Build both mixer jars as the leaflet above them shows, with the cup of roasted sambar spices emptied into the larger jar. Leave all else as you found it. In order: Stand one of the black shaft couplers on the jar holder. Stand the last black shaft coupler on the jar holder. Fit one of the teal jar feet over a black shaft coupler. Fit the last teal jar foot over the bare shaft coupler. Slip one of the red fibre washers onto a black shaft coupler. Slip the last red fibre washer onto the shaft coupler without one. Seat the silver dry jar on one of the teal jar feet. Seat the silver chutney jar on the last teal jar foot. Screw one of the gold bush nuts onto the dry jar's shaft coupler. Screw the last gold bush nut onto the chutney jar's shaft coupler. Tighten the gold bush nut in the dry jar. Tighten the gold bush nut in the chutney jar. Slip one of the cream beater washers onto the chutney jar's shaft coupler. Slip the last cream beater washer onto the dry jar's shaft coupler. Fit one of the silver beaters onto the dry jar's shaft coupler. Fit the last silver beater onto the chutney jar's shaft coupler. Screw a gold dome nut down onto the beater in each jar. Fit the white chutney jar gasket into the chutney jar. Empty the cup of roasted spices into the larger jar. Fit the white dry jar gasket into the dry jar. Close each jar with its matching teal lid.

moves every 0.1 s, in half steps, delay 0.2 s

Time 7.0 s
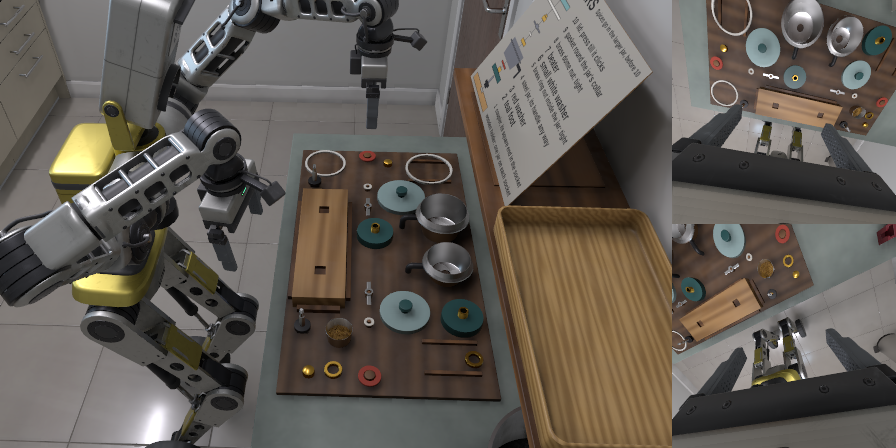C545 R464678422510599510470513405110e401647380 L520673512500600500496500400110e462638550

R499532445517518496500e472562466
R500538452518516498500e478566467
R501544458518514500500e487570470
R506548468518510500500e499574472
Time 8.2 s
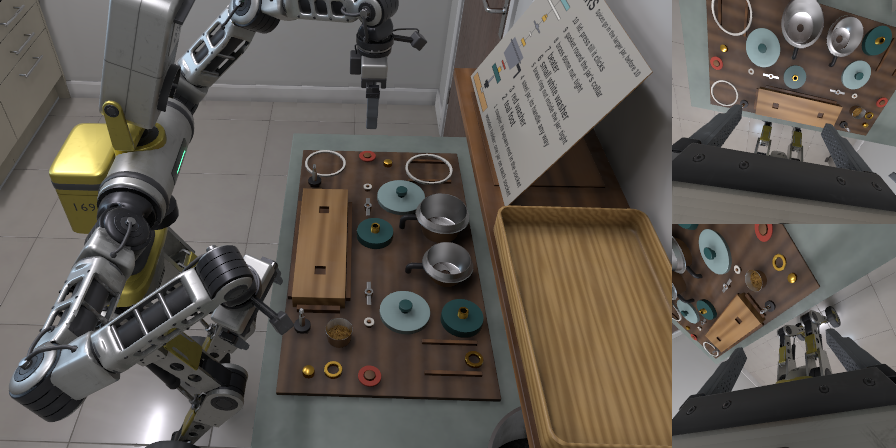C545 R472707411509591540459540418110e406689365 L520673512500600500496500400110e462638550

R528532552492480503500e570518506 Le502500500
R526530552490480503500e569508510
R524524549486480500500e567498512
R521522545484480500500e563490516 Le500500502
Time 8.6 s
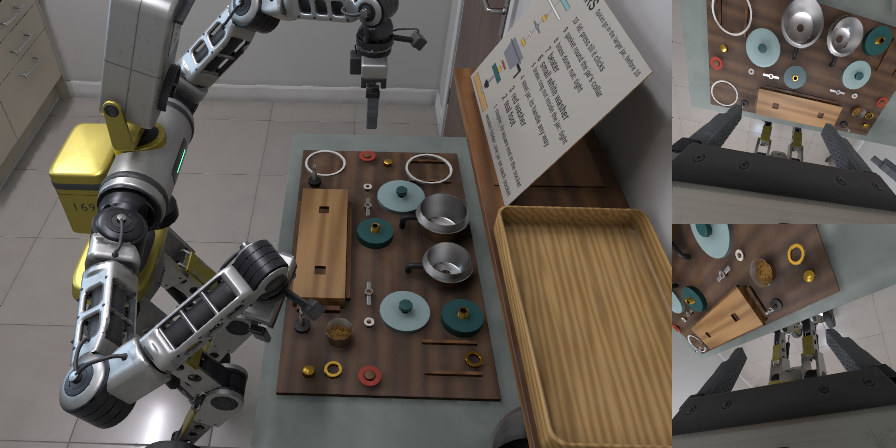C545 R478714421501593537470535411110e421693366 L520673512500600500496500400110e462637550

R517518540482482500500e558484517 Le500506500
R516512534482484498500e550478520
R515510530480484498500e544474517
R511508524480486498500e540470519
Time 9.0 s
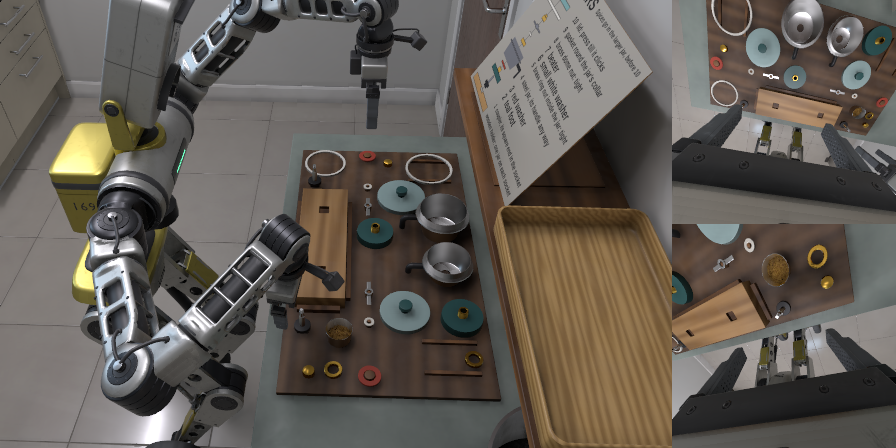C545 R482718431497597523484522404110e434690370 L520673512500600500496500400110e462638550

R510508517480488496500e534474518
R510506513482490496500e530478518
R509504509484492496500e522476515
R507502507486494498500e518474514
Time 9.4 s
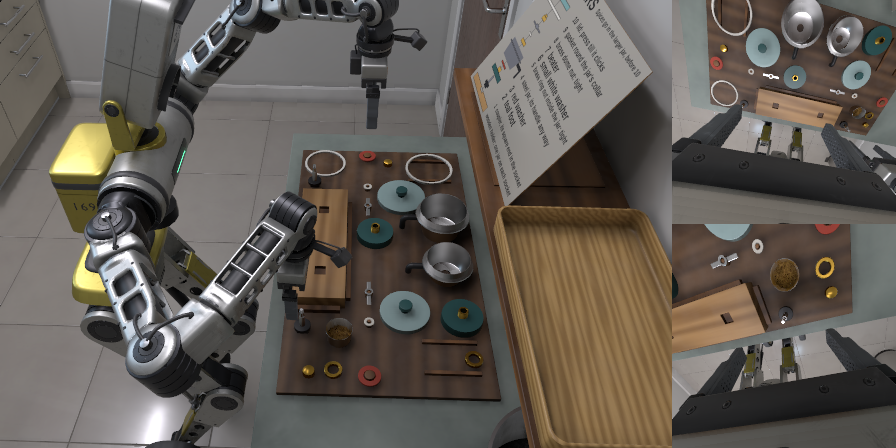C545 R484720434498600510492510401110e442684374 L520673512500600500496500400110e462638550

R505502505488494499500e515478512
R504502502492496497500
R502500502496498498500
R502500500498500500500
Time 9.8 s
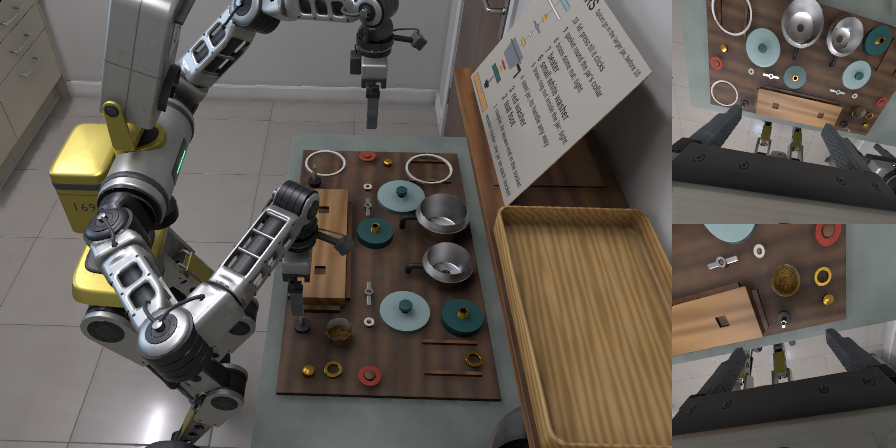C545 R485720435500600501496501400110e445680377 L520673512500600500496500400110e462638550

hold
R500500500
hold
hold
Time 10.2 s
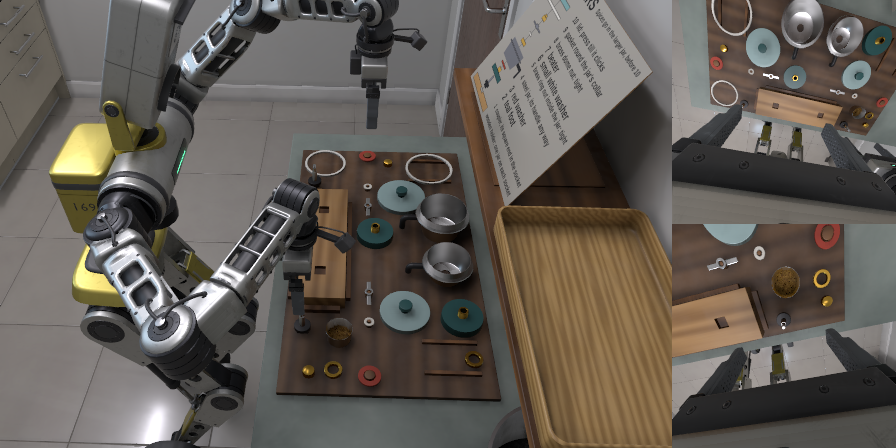C545 R485720435500600500496500400110e446680377 L520673512500600500496500400110e462638550

R500504500 L495510507
R500512500 L486524518e493496541
R500520500 L472540535e485494571
R500528500500500500460 L460558550e482500595
R498530500500500500460 L451572558e481508606
